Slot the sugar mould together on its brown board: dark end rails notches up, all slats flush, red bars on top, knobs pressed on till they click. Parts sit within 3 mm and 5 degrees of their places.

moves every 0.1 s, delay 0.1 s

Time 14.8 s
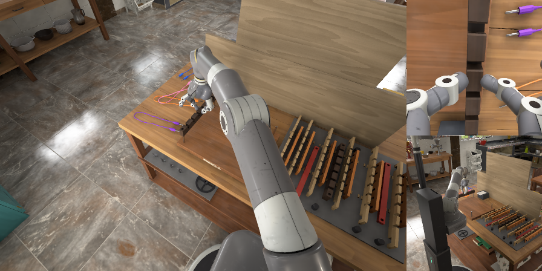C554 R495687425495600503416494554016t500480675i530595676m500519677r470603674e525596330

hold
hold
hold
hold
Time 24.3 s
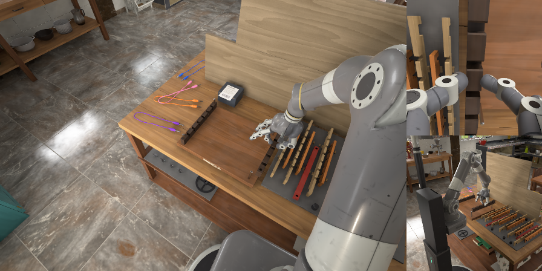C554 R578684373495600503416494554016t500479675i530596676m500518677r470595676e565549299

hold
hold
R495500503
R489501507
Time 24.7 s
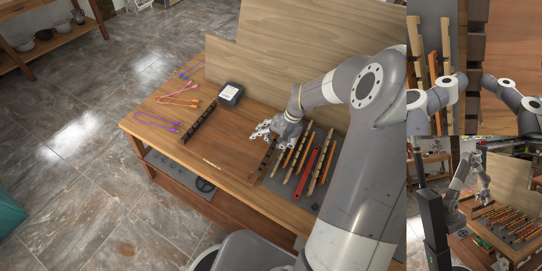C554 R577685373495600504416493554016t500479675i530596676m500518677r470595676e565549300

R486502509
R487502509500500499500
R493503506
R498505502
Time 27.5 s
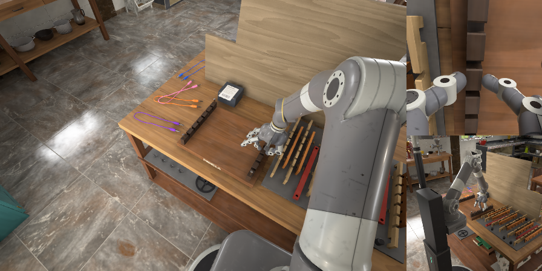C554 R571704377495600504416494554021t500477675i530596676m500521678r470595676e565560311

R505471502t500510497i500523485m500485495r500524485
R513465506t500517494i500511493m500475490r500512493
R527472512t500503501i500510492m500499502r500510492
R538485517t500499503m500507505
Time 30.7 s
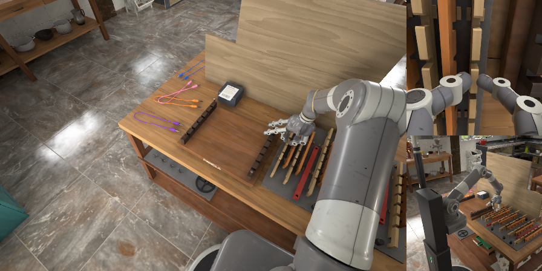C554 R606709393494600504416493553004t500485675i530617664m500513677r470618663e583578319

R500480500i500492505r500492506
R499467500i500492505r500492505
R498458500i500492505r500492505
R491457498500503501500i500492505r500492505
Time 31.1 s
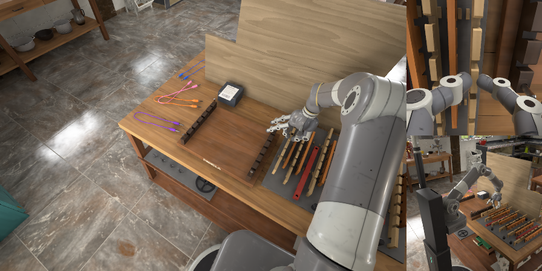C554 R606701393494600504416493553004t500485675i530608670m500513677r470609669e582573316

R482463497500506501500r500492504
R476475496499511500500
R474486496499516500500
R471494495499518500500r500496502
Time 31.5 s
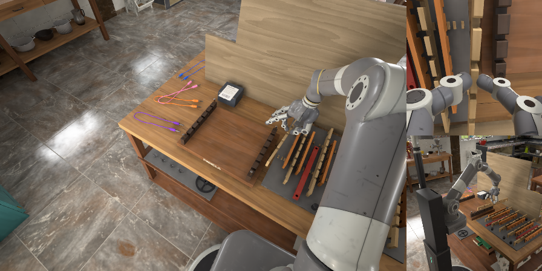C554 R599685392494600505421493561004t500485675i530600674m500513677r470599674e576562311

R467498493499518500500
R465500493500518500500e472489497
R464500494500518500500
R464499494500517500500
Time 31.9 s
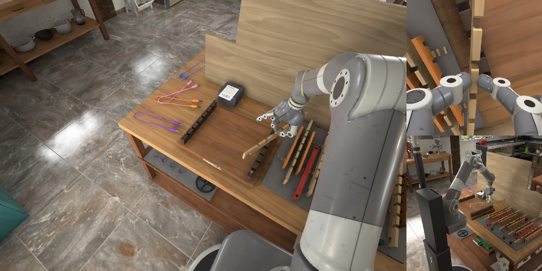C554 R585684390496600506441493581004t500485675i530600675m500513677r470596676e565557309

R465499494500517500500
R465500493499518500500
R464500493499518500500
R464499494500518500500
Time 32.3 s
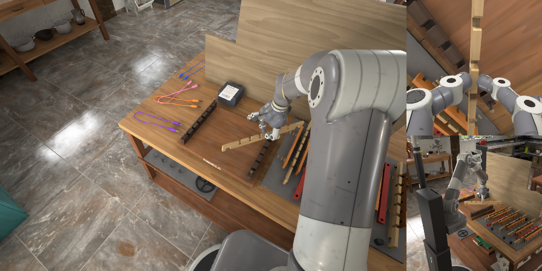C554 R568684386498600506469493595004t500485675i530600675m500513677r470595676e554553307

R464499494500518500500
R465500493500517500500
R465500494500517500500
R464500493500518500500
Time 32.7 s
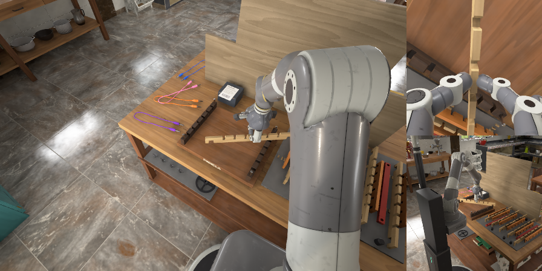C554 R554684384500600507492493599004t500485675i530600675m500513677r470595676e543551304

R464499493500518500500
R464499494500518500500
R465500494500518500500
R465500494500518500500
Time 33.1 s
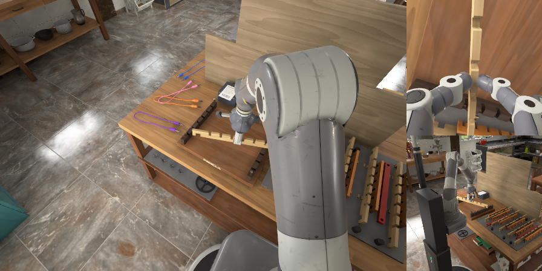C554 R536683381502600507524493597004t500485675i530600675m500513677r470595676e532550301

R465500494500517500500
R469503494500516500500
R476507495500515500500
R483514497500510500500
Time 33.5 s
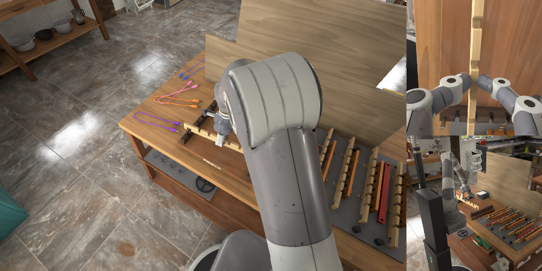C554 R523684378504600506545493589004t500485675i530600675m500513677r470595676e522551298

R489519499
R495518499
R499513499500500501500
R500507499
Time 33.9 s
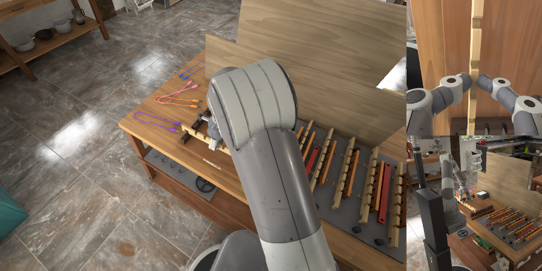C554 R518692377504600506553493584004t500485675i530600675m500513677r470595676e517555300

hold
hold
hold
R500504500501500499500
R500509500e492505501
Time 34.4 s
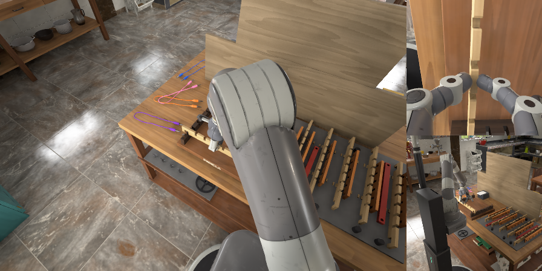C554 R517693377504600506554493584004t500485675i530600675m500513677r470595676e517556302

R499511500
R500511500
R500510500501500500500
R500510500
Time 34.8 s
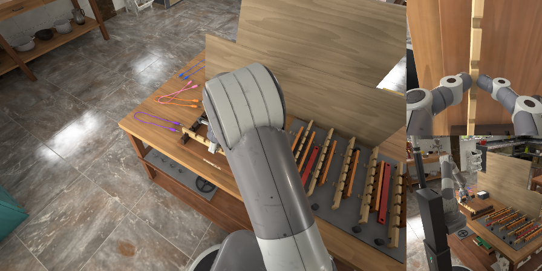C554 R517698377504600506553492584004t500485675i530600675m500513677r470595676e515559303

R500510499
R500510500
R501510500
R500509500
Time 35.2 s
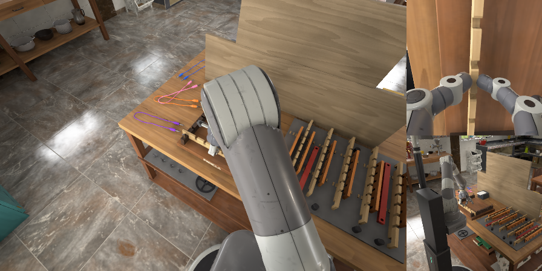C554 R517702377505600507554492584004t500485675i530600675m500513677r470595676e514561305

R500506500
hold
hold
R500500500t500507498m500489496
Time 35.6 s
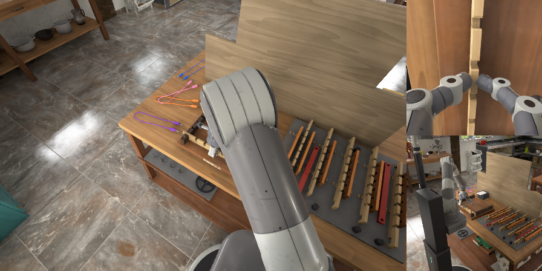C554 R517705377505600507553491584004t500485675i530600675m500513677r470595676e514562306

R500499500t500499500m500499500
Rt500498500m500501500
R500497500t500497500m500502500
R500489499t500497499m500503499
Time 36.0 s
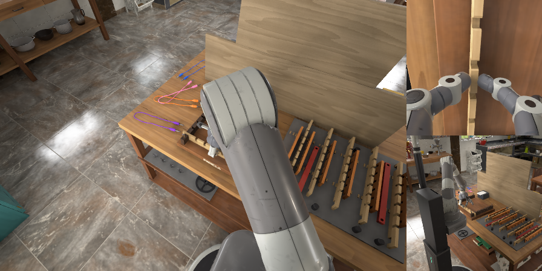C554 R517705377505600507554492584008t500483676i530600675m500514678r470595676e514562306

R501480499t500501500i500524482m500497499r500529481
R507470500500499500500t500507498i500521486m500490497r500525484
R514464501500497500500t500512496i500509494m500482493r500512492
R522472502499491500500t500501500i500508494m500499500r500509493
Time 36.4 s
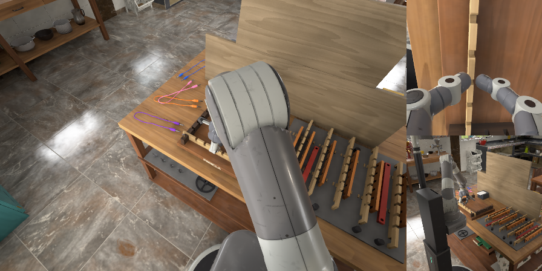C554 R519694377504600508552491585001t500485675i530619662m500509676r470618663e516557302

R529485502499485500500t500497502m500507503r500507494
R536494503499483500500i500506495
R540498503500482500500i500505496
R541500502500482500500i500504496
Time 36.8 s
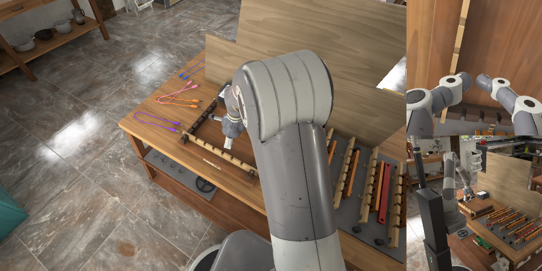C554 R531688378503600508536492593004t500485676i530621660m500512677r470622660e526552301

R541500503500482500500r500503497
R542500503500482500500i500502498r500503497
R542500503500482500500r500503497
R542500503499482500500r500503497
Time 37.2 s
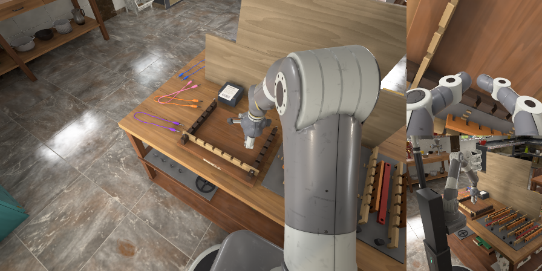C554 R551688380501600508505492600006t500484676i530625657m500514678r470619662e539551303

R542500503499482500500r500503497
R541500502500482500500r500503497
R541499502500482500500r500503497
R541499503500482500500r500504496
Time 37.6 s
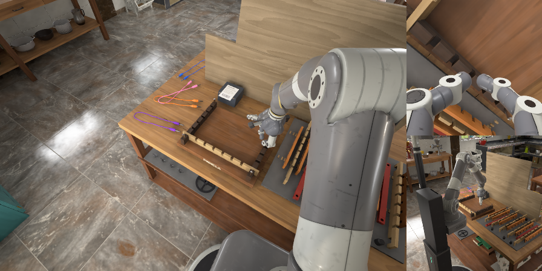C554 R567688381499600507480493598006t500484676i530625657m500514678r470617664e553552305

R542500503500482500500
R542501503500482500500r500506495e525507503
R542500503500482500500
R541500503500482500500
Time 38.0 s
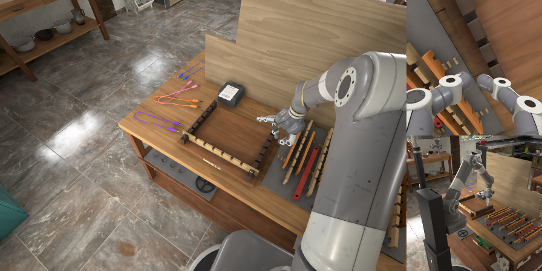C554 R588688383496600506451493587006t500484676i530625657m500514678r470616664e565555307

R541500503500482500500r500505496
R542500503500482499500r500505496
R540501503500482500500r500505496
R536505502500482500500r500504496
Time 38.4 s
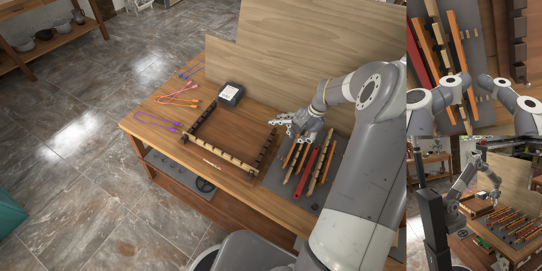C554 R606688384495600505428493569006t500484676i530625657m500514678r470621660e577560308

R531511502501484500500
R523522502501490500500
R516529501500496499500
R508525501500499499500
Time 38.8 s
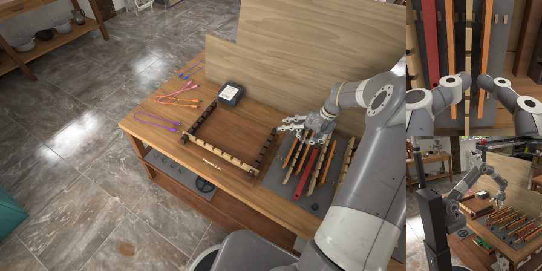C554 R618695385494600504416493554006t500484676i530625657m500514678r470624657e588567310

R502515500
R500506499
hold
hold
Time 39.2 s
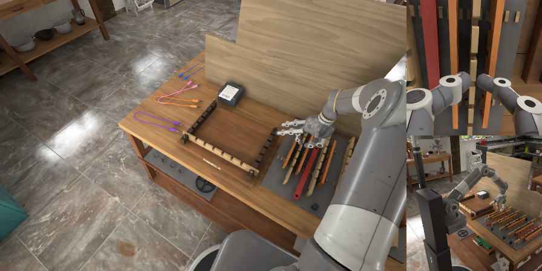C554 R620701385494600504416493554006t500484676i530625657m500514678r470624657e590572312

hold
R499507500
R499515501
R500515501
R500510501
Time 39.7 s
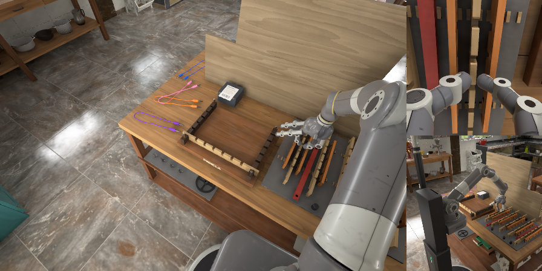C554 R619705385494600504416493554006t500484676i530625657m500514678r470624657e591574313

R500508499
R500507500
R500505500
hold
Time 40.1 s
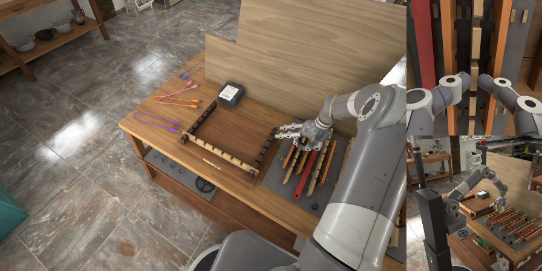C554 R620708385494600504416493554007t500484676i530625657m500514678r470624657e592576314

hold
Rt500503499m500496499
Rt500508497i500495504m500488495r500496504
Rt500513494i500493506m500480491r500493506
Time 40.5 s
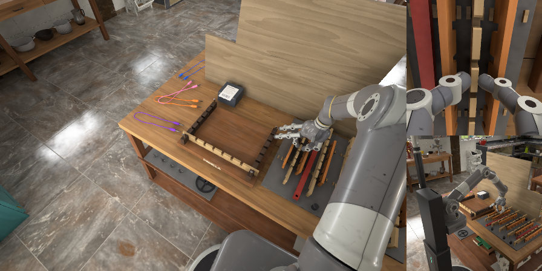C554 R619709385494600504416493554008t500484676i530625657m500515678r470624657e592576314

Rt500515494i500493506m500478490r500493506
R500498500t500514494i500492506r500492506
R500490500i500492506r500492506
R500480500i500492506r500492506
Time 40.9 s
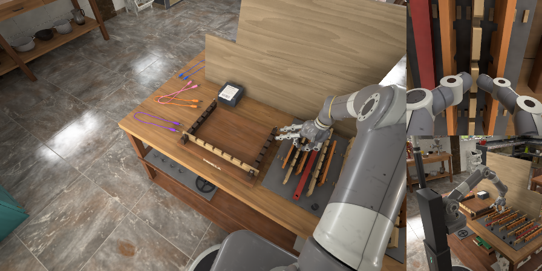C554 R619709385494600504416493554004t500485675i530617663m500513678r470617663e592576314

R500467500i500492505r500492505
R498458500i500492505r500492505
R490456500500503500500i500492505r500492505
R481462500500506500500i500492505r500492504
